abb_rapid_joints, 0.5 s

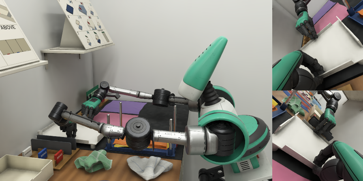R joints 109 23 -63 39 117 -74 -73, 759 -102 37, 18 30 -94, 12 94 33, 0, tips 13 41 124, 21 53 125, 5 54 125, -10 43 56, -22 42 51. L joints 113 13 -58 24 104 -82 -75, 765 107 38, 15 -16 -98, -12 98 -18, 0, tips 15 -40 123, 27 -50 124, 7 -53 125, -10 -40 59, -21 -40 54. Torso joints 60. Base. Camera 219 1161 556, 21 -94 -25, -98 -22 0
T_ROB_R: MoveAbsJ [108.9,22.6,-63.4,39.4,117.3,-73.6,-72.7], vmax, fine, tool0;
T_ROB_R: g_MoveTo 0.0;
T_ROB_R: Set_thumb [13.5,41.5,123.8];
T_ROB_R: Set_index [21.2,52.6,124.9];
T_ROB_R: Set_middle [5.3,54.4,124.9];
T_ROB_R: Set_ring [-10.1,43.3,55.8];
T_ROB_R: Set_little [-22.2,42.3,50.5];
T_ROB_L: MoveAbsJ [113.5,12.9,-57.8,24.2,103.6,-82.1,-75.1], vmax, fine, tool0;
T_ROB_L: g_MoveTo 0.0;
T_ROB_L: Set_thumb [14.8,-40.3,123.4];
T_ROB_L: Set_index [26.8,-49.7,123.8];
T_ROB_L: Set_middle [6.9,-53.4,125.4];
T_ROB_L: Set_ring [-9.6,-40.0,59.1];
T_ROB_L: Set_little [-21.3,-40.0,53.8];
Set_torso [60.2];
Set_base [0.0,0.0,0.0];

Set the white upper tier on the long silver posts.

T_ROB_R: MoveAbsJ [109.1,23.3,-63.3,40.9,117.1,-73.4,-71.6], vmax, fine, tool0;
T_ROB_R: Set_thumb [20.5,80.2,100.9];
T_ROB_R: Set_index [20.4,38.7,119.0];
T_ROB_R: Set_middle [4.8,30.4,107.9];
T_ROB_R: Set_ring [-10.2,43.5,55.7];
T_ROB_R: Set_little [-21.8,42.4,50.6];
T_ROB_L: MoveAbsJ [113.4,13.9,-57.8,26.6,103.2,-82.3,-73.6], vmax, fine, tool0;
T_ROB_L: Set_thumb [21.8,-78.4,100.4];
T_ROB_L: Set_index [19.7,-36.7,117.8];
T_ROB_L: Set_middle [3.7,-31.5,111.2];
T_ROB_L: Set_ring [-10.1,-41.3,57.2];
T_ROB_L: Set_little [-21.5,-41.7,50.5];
Set_base [0.1,0.1,0.0];
